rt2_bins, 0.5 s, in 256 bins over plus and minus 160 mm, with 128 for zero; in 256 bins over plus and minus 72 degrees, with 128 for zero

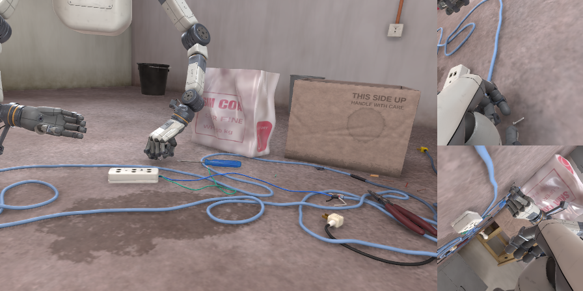R 391 -26 122, 74 67 3, -64 72 -28, 50, tips 15 14 124, 21 79 125, 4 79 125, -12 80 122, -27 82 109. L 276 221 4, 0 0 -100, -39 92 0, 7, tips 17 -32 106, 18 -63 108, 6 -43 74, -10 -40 66, -21 -39 60. Camera 1246 157 329, -93 25 -26, 24 97 7

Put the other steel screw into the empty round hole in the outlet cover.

0 128 128 128 128 128 128 123 128 128 128 128 128 128 128 128 128 128 128 128 128 128 128 127 127 122 128 128 128 237 128 128 128 128 128 128 128 128 128 128 128 128 128 128 128
